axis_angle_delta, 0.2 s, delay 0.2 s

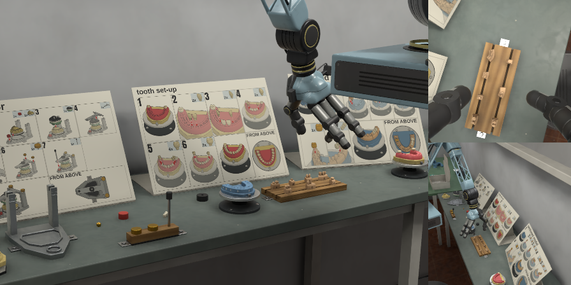R 448 -102 168, 2 -34 -94, -100 6 -5, 69, tips 0 -48 174, 30 125 157, 0 44 175, -30 125 157. Camera -631 1381 600, 68 -69 -25, -71 -70 1

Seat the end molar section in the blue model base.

position: -0.4 -1.3 -1.8; rotation: 0.23 0.31 0.92 16.8; gripper: 3.8; thumb: 0.0 1.6 -1.6; index: 0.0 0.0 -0.1; middle: 0.0 -1.7 -1.5; ring: 0.0 0.0 -0.1
